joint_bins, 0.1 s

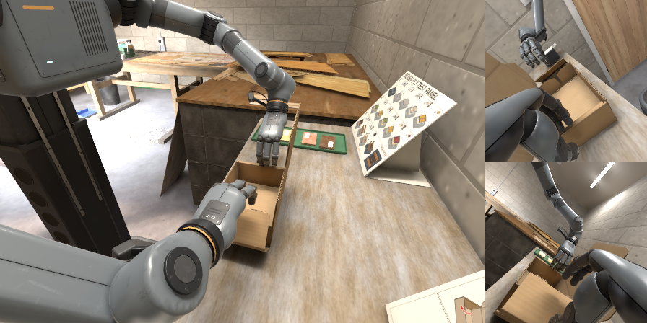R joints 56 67 -99 82 10 53 46, 523 -156 126, 5 57 -82, 9 82 57, 60, tips 17 9 124, 27 85 125, 6 85 125, -16 85 121. L joints 54 58 -70 93 109 -49 -61, 541 134 88, 1 -3 -100, 0 100 -3, 27, tips 16 -25 123, 25 -69 125, 6 -67 124, -14 -68 121. Torso joints 735. Base. Camera 633 -460 454, -22 82 -53, 96 26 0

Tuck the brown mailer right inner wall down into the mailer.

124 120 127 118 129 131 125 158 128 129 128 128 128 128 128 127 128 128 127 128 128 128 128 128 128 128 128 91 128 128 128 128 128 128 128 128 128 128 128 128 128 128 128 128
